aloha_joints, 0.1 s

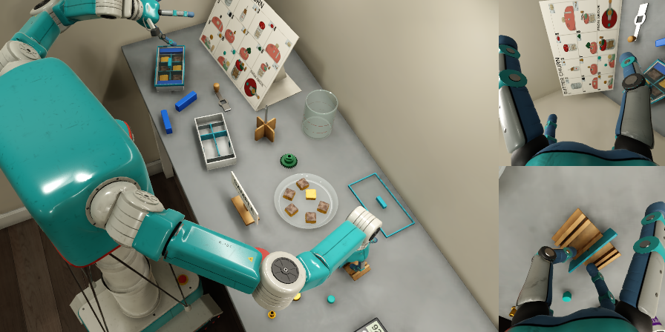R joints 43 69 -56 68 -96 72 -79, 470 -545 30, 1 0 -100, -9 -100 0, 26, tips 0 -20 123, 96 0 109, 0 19 123, -96 0 109. L joints 42 59 -20 135 -137 89 -88, 489 262 329, 81 -12 -57, -53 -56 -64, 126, tips 0 73 123, 96 0 108, 0 -73 123, -96 0 108. Torso joints 559. Base. Camera -82 -775 1272, 36 43 -83, 77 -63 1
[0.741, 1.032, -0.356, 2.354, -2.385, 1.546, -1.544, 1.00, 0.000, 0.073, 0.123, 0.096, 0.000, 0.108, 0.000, -0.073, 0.123, -0.096, 0.000, 0.108, 0.752, 1.202, -0.973, 1.185, -1.678, 1.254, -1.381, 0.20, 0.000, -0.020, 0.123, 0.096, 0.000, 0.109, 0.000, 0.019, 0.123, -0.096, 0.000, 0.109, 0.559, 0.000, 0.000, 0.000]

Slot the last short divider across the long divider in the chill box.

[0.741, 1.032, -0.356, 2.354, -2.385, 1.546, -1.544, 1.00, 0.000, 0.073, 0.123, 0.097, 0.000, 0.108, 0.000, -0.073, 0.123, -0.097, 0.000, 0.108, 0.752, 1.203, -0.973, 1.186, -1.678, 1.254, -1.381, 0.13, 0.000, -0.016, 0.123, 0.095, 0.000, 0.109, 0.000, 0.014, 0.123, -0.096, 0.000, 0.109, 0.559, 0.000, 0.000, 0.000]
